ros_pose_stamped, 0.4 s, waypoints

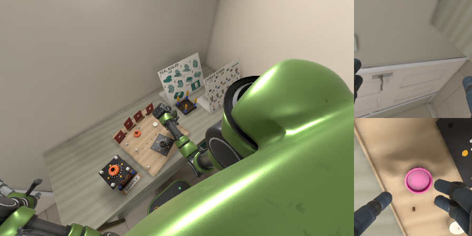R 478 -318 70, 0 0 -100, 1 100 0, 55, tips 0 -36 145, 12 36 147, -12 35 147. L 524 427 301, 80 37 -47, -43 -20 -88, 126, tips 0 75 145, 12 -74 147, -12 -74 147. Base. Head -40 57. Camera 87 -44 901, 42 -34 -84, -64 -77 0
right_pose: {position: {x: 0.4776, y: -0.3178, z: 0.0704}, orientation: {x: -0.006, y: -1.000, z: 0.000, w: 0.001}}
right_gripper: {position: 0.0547}
right_thumb: {thumb_x: 0.0000, thumb_y: -0.0362, thumb_z: 0.1455}
right_index: {index_x: 0.0115, index_y: 0.0356, index_z: 0.1470}
right_middle: {middle_x: -0.0115, middle_y: 0.0355, middle_z: 0.1466}
left_pose: {position: {x: 0.5238, y: 0.4272, z: 0.3008}, orientation: {x: -0.722, y: 0.464, z: -0.277, w: 0.432}}
left_gripper: {position: 0.1261}
left_thumb: {thumb_x: 0.0000, thumb_y: 0.0752, thumb_z: 0.1454}
left_index: {index_x: 0.0115, index_y: -0.0741, index_z: 0.1465}
left_middle: {middle_x: -0.0115, middle_y: -0.0741, middle_z: 0.1465}
base: {forward: 0.0000, left: 0.0000, turn_left: 0.000}
head: {pan: -0.690, tilt: 1.000}

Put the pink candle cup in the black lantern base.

right_pose: {position: {x: 0.4747, y: -0.3093, z: 0.0280}, orientation: {x: 0.002, y: -1.000, z: -0.001, w: 0.001}}
right_gripper: {position: 0.0549}
right_thumb: {thumb_x: 0.0000, thumb_y: -0.0360, thumb_z: 0.1452}
right_index: {index_x: 0.0115, index_y: 0.0358, index_z: 0.1470}
right_middle: {middle_x: -0.0115, middle_y: 0.0349, middle_z: 0.1464}
left_pose: {position: {x: 0.5239, y: 0.4271, z: 0.3008}, orientation: {x: -0.722, y: 0.464, z: -0.277, w: 0.432}}
base: {forward: -0.0001, left: 0.0000, turn_left: 0.000}
head: {pan: -0.687, tilt: 0.997}
